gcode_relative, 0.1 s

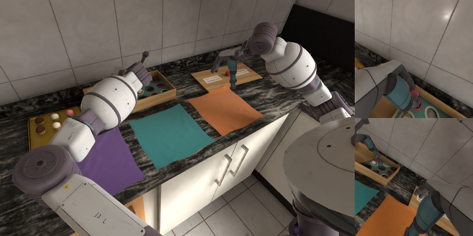R 746 -268 171, 0 0 -100, 100 0 0, 119, tips 21 -14 152, 30 130 154, 6 130 155. L 1011 93 92, 53 -46 -71, -66 -76 0, 13, tips 21 -34 153, 23 -82 155, 9 -54 89. Base. Camera 166 326 662, 61 -38 -70, -47 -88 7

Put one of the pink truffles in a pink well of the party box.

T2 G91 G1 X1.3 Y-3.3 Z-3.9 A0.0 B0.0 C0.0 S9.9
